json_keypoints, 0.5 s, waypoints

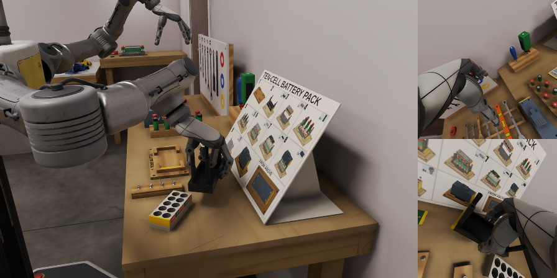R 566 -289 65, 0 1 -100, 90 -44 0, 55, tips 12 13 134, 26 83 136, 7 84 136, -11 46 61. L 560 367 326, 0 0 -100, -100 0 0, 104, tips 9 10 133, 25 -112 135, 6 -113 135, -11 -113 131. Base. Camera 419 -1038 448, 18 91 -36, 98 -21 -2
{"right": {"points": [565.3, -290.2, 185.5, 532.3, -272.7, 65.5, 599.3, -305.5, 65.5], "thumb": [12.4, 13.0, 134.1], "index": [25.8, 83.4, 135.5], "middle": [6.7, 84.0, 135.5], "ring": [-10.7, 46.3, 60.6]}, "left": {"points": [560.0, 367.2, 446.0, 497.8, 367.1, 326.2, 621.5, 367.2, 325.9], "thumb": [8.8, 9.9, 133.1], "index": [24.9, -112.5, 134.8], "middle": [6.5, -112.6, 135.3], "ring": [-11.4, -113.3, 131.3]}, "base": [0.0, 0.0, 0.000]}

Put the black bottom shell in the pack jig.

{"right": {"points": [553.2, -257.2, 203.7, 533.6, -234.9, 83.7, 572.3, -279.5, 83.6], "thumb": [12.4, 27.0, 132.6], "index": [25.3, 76.8, 134.6], "middle": [6.4, 79.0, 134.5]}, "left": {"points": [560.1, 367.7, 445.8, 498.1, 367.5, 325.9, 621.8, 367.6, 325.7]}, "base": [-0.2, 0.0, 0.000]}
